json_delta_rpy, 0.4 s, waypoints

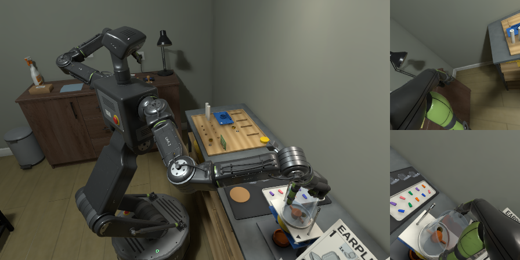R 189 -764 246, 3 1 -100, 93 -37 2, 87, tips 15 -4 125, 24 100 126, 6 95 126, -10 43 56, -22 42 51. L 312 482 386, 0 0 -100, -100 0 0, 96, tips 15 12 123, 21 -106 124, 4 -106 125, -13 -107 122, -28 -104 102. Base. Camera -376 -891 815, 56 62 -55, 73 -68 -3

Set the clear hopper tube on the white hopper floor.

{"right": {"position": {"x": -0.3, "y": 0.8, "z": -1.6}, "grip": 0.75, "thumb": {"thumb_x": 0.1, "thumb_y": 11.6, "thumb_z": 1.9}, "index": {"index_x": -0.9, "index_y": -5.4, "index_z": 1.3}, "middle": {"middle_x": -0.2, "middle_y": -7.2, "middle_z": -0.4}, "ring": {"ring_x": -0.2, "ring_y": -0.2, "ring_z": -0.1}, "little": {"little_x": 0.8, "little_y": -0.8, "little_z": 0.4}}}
